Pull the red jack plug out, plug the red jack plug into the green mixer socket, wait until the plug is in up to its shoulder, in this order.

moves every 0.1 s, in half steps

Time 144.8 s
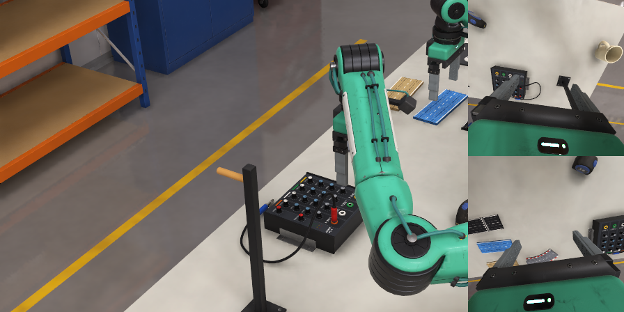C532 R610729676500600500441500419110e695711682 L542705561499600500441499419110e550690477

R501498498 L503498500500500500460
L503508510502500504460e500498500
L506524525507500510460e500496500
L509546544510500513460e500486503
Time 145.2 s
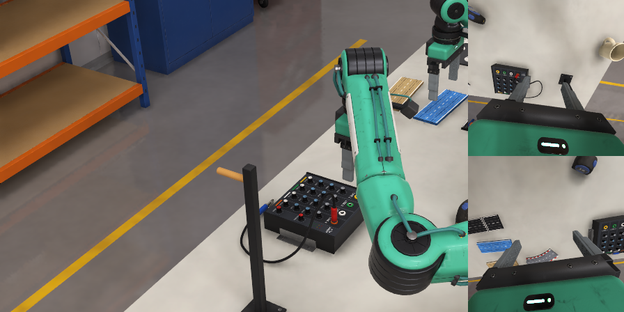C532 R610729676501600500441500419110e695711682 L543709565495600503441499419056e550689477

L510566563512500517473e498494519
L512578574514500518500e497516530
Re496500499 L512584577514500518500e497534540
L511584576514500518500e499542542
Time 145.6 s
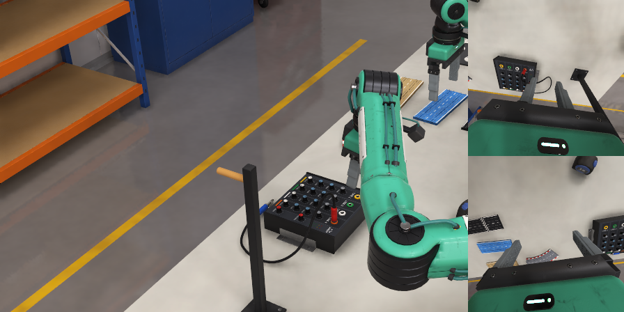C532 R610729676501600500441500419110e695711682 L544725580482598511442499419040e549691482

L508582576514500518500e500542543
L505584574514500518500e504558548
L503586572514500518500
L498586569514500518500
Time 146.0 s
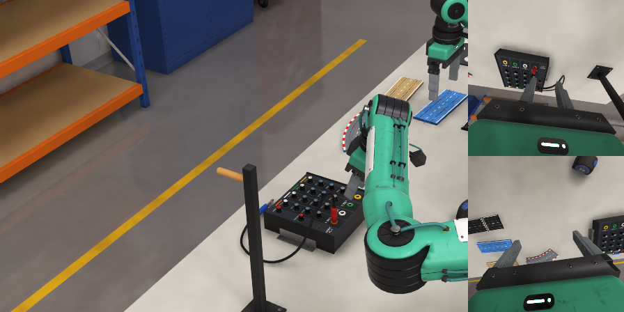C532 R610729676500600500441500419110e695711683 L545741594472594519442499419040e550702491

L494586568514500518500
L490580560514500518500
L487570550516502519500
L484556538514500518500e508530519
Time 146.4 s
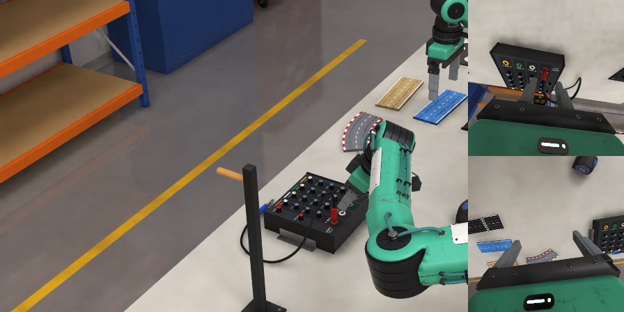C532 R610729676500600500441500419110e695711683 L542760608459586529441499419040e552712499

L484542525512500514500e508526513
L486524515508500509500e505518506
L492516504
L497508500
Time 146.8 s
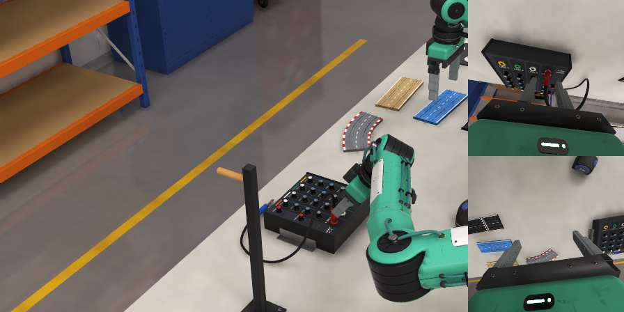C532 R610729676500600500441500419110e695711683 L539765611454583533442500419040e553715500

hold
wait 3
L500496497
L501496496
hold
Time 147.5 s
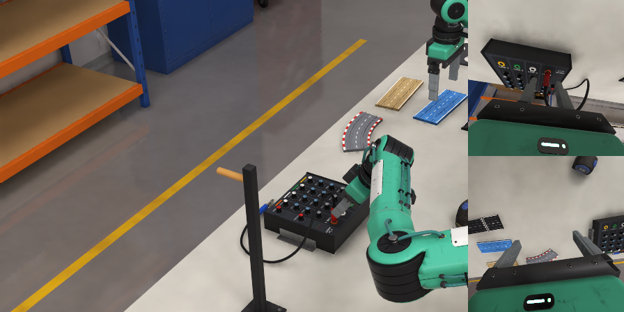C532 R610729676500600500441500419110e695711683 L539765611454582533442500419040e553715500

hold
L498498499
L490508503
L482518507
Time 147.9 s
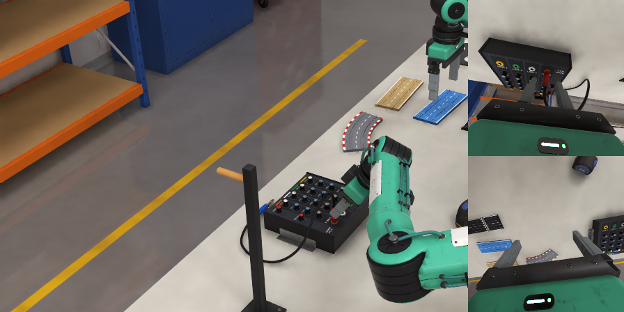C532 R610729676500600500441500419110e695711683 L538766612454583533442500419040e553716501

L480526510
L480526510
L488520509
L495510504
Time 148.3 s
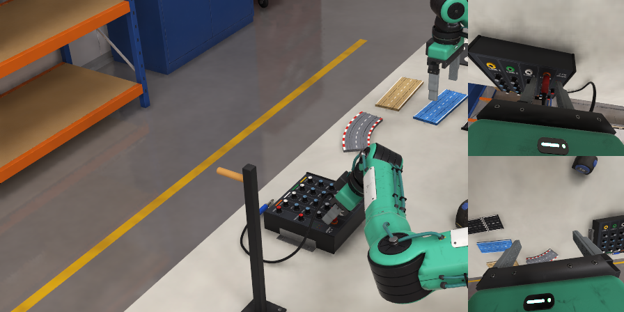C532 R610729676500600500441500419110e695711683 L534771614454583533442500419040e554718503

L497502500
hold
hold
L501498498500500500460
hold
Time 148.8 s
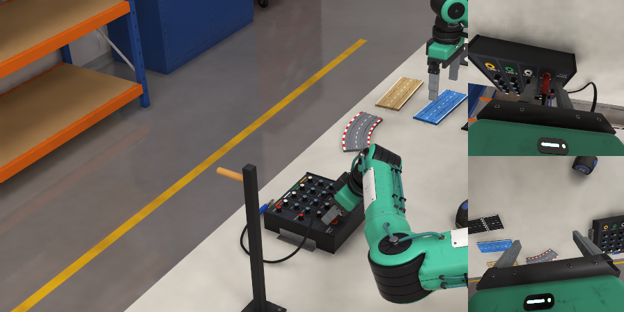C532 R610729676500600500441500419110e695711683 L534772614454583533442500419039e554719503

hold
hold
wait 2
L502490497
L502480497
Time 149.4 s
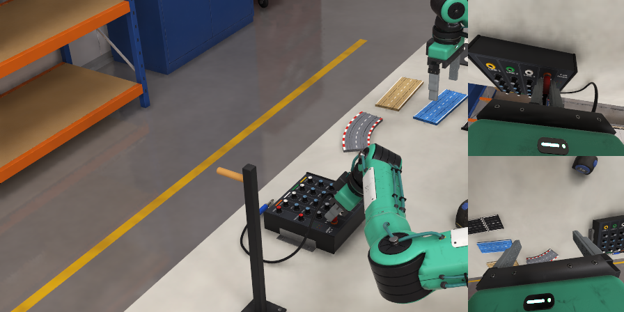C532 R610729676500600500441500419110e695711683 L534772615454583533442500419013e554719503

L502468497
L502456497
L502452497
L501460498e495478506
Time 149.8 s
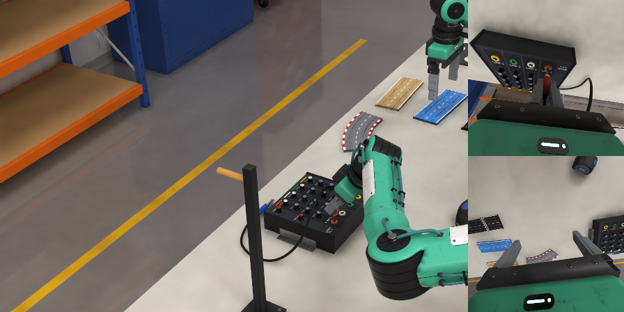C532 R610729676501600500441500419110e695711683 L534767615454583533442500419013e554716503

L501480498
L500492500
L501496498
hold
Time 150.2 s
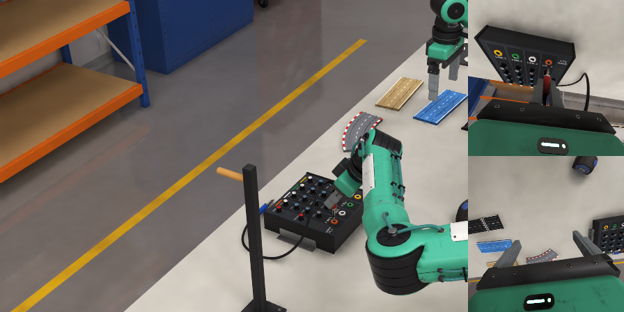C532 R610729676501600500441500419110e695711683 L534763615454583533442500419013e553714503

hold
hold
L508496506
L515494516
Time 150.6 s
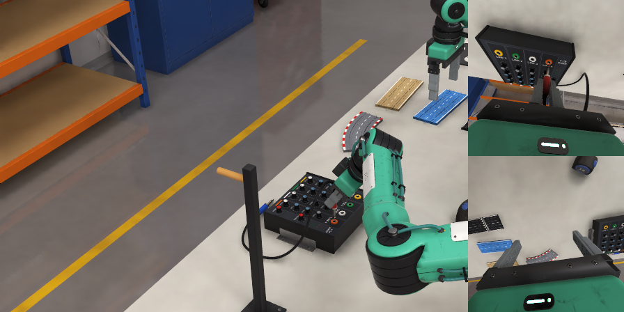C532 R610729676500600500441500419110e695711683 L534762615454583533442500419013e553714503

L524492531
L530494540
L535496544
L536498542
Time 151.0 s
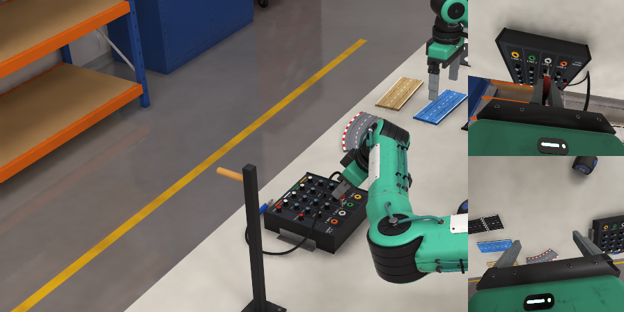C532 R610729676500600500441500419110e695711683 L540761623454583533442500419013e555714512

L531500536
L522502527e510498533
L514504515
L507504508
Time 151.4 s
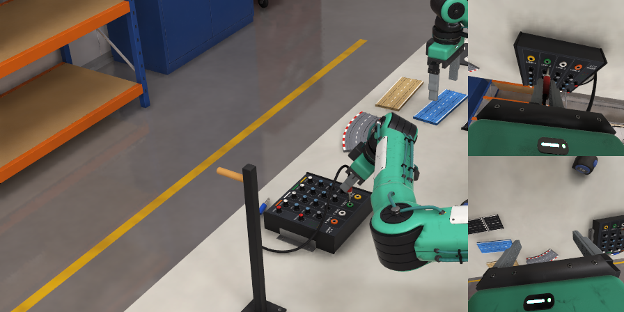C532 R610729676500600500441500419110e695711683 L545762629454583533442500419013e557714519

L504504501
hold
hold
hold
L501502498
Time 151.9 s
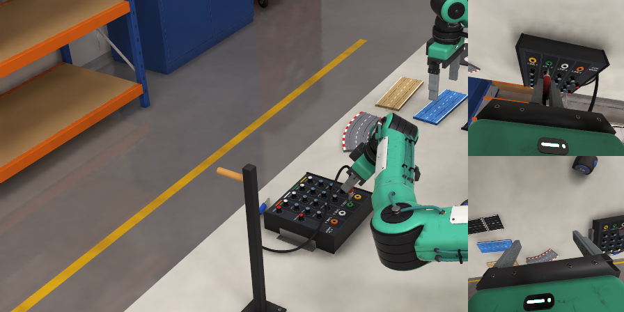C532 R610729676500600500441500419110e695711683 L545763630454583533442500419013e558715519

L502506497
L502512497
L501516496
L502524497
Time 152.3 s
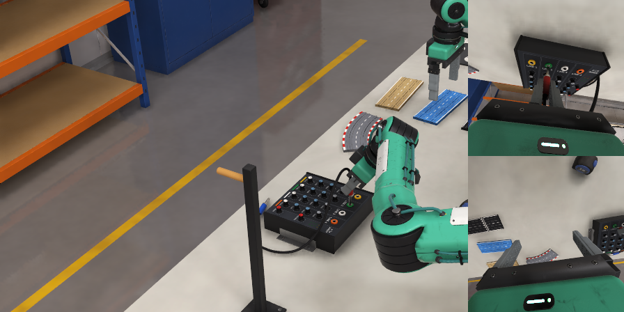C532 R610729676500600500441500419110e695711683 L545765630454582533442500419013e558716519

L502528497
L502530497
L502536497
L502536497
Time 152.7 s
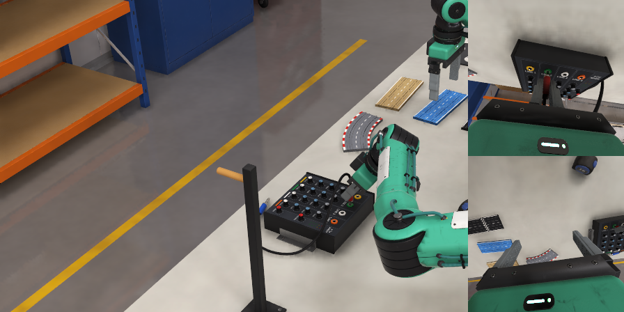C532 R611728676500600500441500419110e695711683 L545769630453582534442500419013e559719519

L502538497
L502530497
L502520497
L502512497
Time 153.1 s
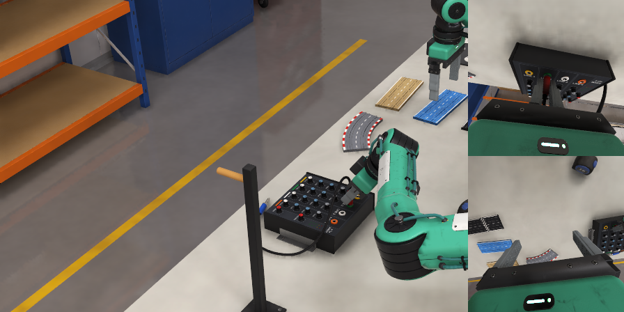C532 R611729676500600500441500419110e695711682 L545772630453582534442500419013e559720519

L502502497
L502498497
L502494497
hold
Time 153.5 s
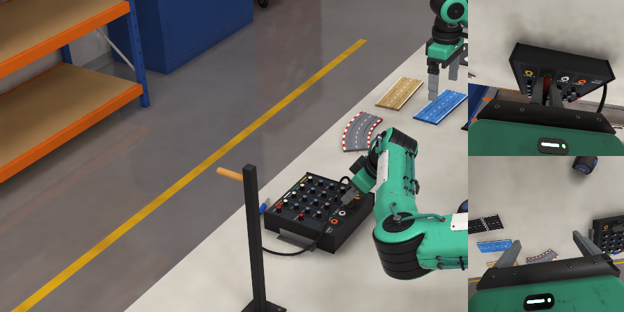C532 R610729676501600500441500419110e695711683 L545772630454582533442500419013e559720519

hold
L502494497500500500527
hold
hold
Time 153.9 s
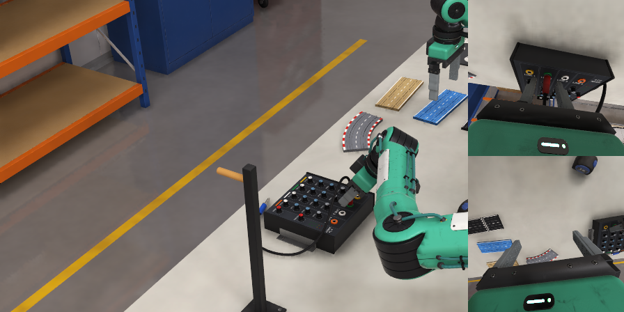C532 R610729676500600500441500419110e695711683 L545771630454582533442500419040e559720519

hold
L505490494e497490500
L514474488
L524454481
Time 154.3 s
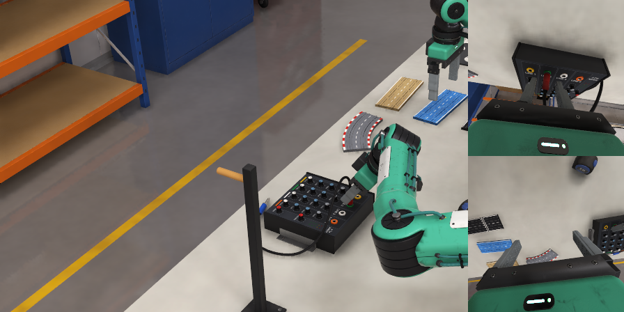C532 R610729676500600500441500419110e695711683 L547768629454582533442500419040e558718518

L536436472
L544420468
L547414465e487462488
L543418467e489460492
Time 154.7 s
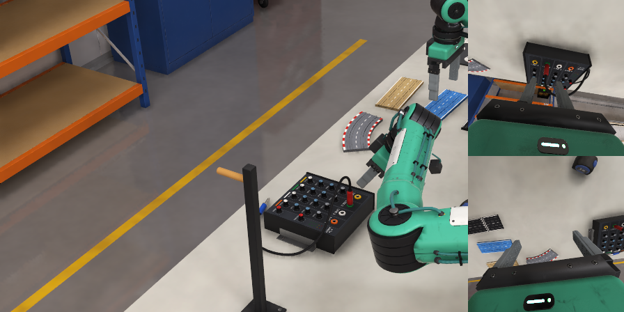C532 R610729676500600500441500419110e695711683 L556751622454582533442500419040e555712515

L539428472e492468494
L530448477e495480496
L519466484e497486500
L510480490
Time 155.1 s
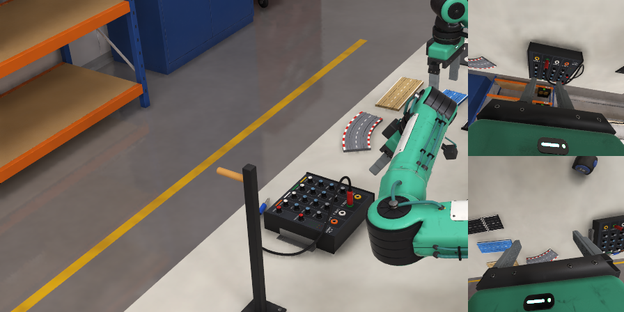C532 R610729676500600500441500419110e695711683 L562742618454582533442500419040e554706513

hold
L502496497
hold
hold
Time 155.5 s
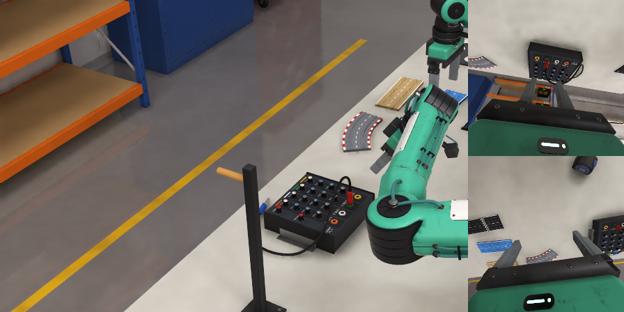C532 R610729676500600500441500419110e695711683 L562741618454582533442500419040e554706513

hold
hold
hold
hold
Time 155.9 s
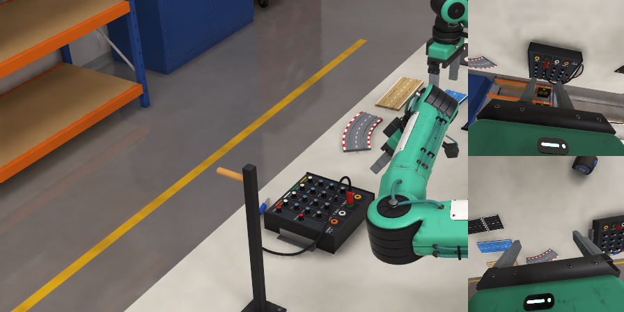C532 R610729676500600500441500419110e695711683 L562741618454582533442500419040e554706513

hold
hold
hold
hold
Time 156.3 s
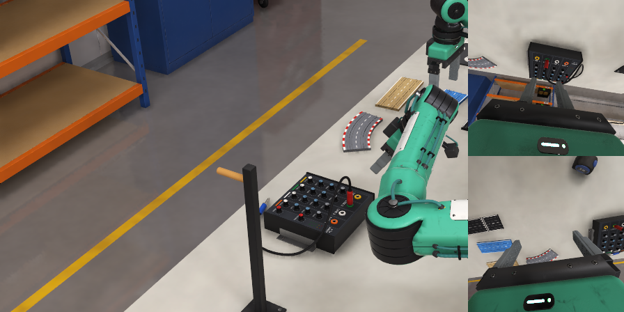C532 R610729676500600500441500419110e695711683 L562741618454582533442500419040e554706513

hold
hold
hold
hold
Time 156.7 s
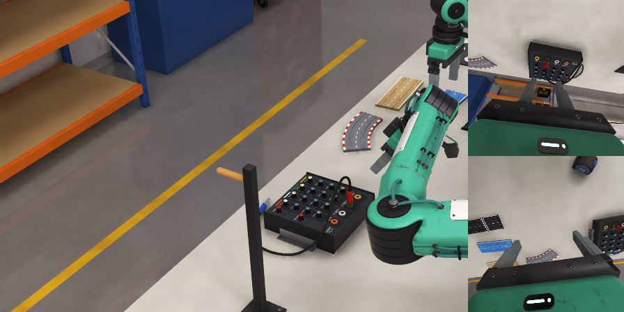C532 R610729676500600500441500419110e695711683 L562741618454582533442500419040e554706513

done
